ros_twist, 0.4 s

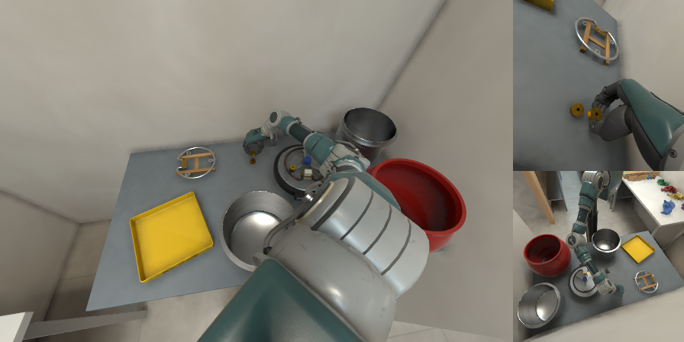R 491 -474 43, -1 -1 -100, 83 56 -1, 20, tips 15 30 124, 24 66 125, 6 64 125, -10 43 56, -22 41 51. Base. Head -48 56. Camera 100 -59 733, 37 -41 -83, -74 -67 0

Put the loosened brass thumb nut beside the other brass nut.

twist: {linear: {x: 0.003, y: -0.001, z: -0.047}, angular: {x: 0.00, y: 0.00, z: 0.00}}
gripper: {position: 0.005}
thumb: {thumb_x: 0.000, thumb_y: 0.000, thumb_z: 0.000}
index: {index_x: 0.000, index_y: 0.000, index_z: 0.000}
middle: {middle_x: 0.000, middle_y: 0.000, middle_z: 0.000}
ring: {ring_x: 0.000, ring_y: 0.000, ring_z: 0.000}
little: {little_x: 0.000, little_y: 0.000, little_z: 0.000}
cmd_vel: {linear: {x: 0.000, y: 0.000}, angular: {z: 0.000}}
head: {pan: 0.00, tilt: 0.00}
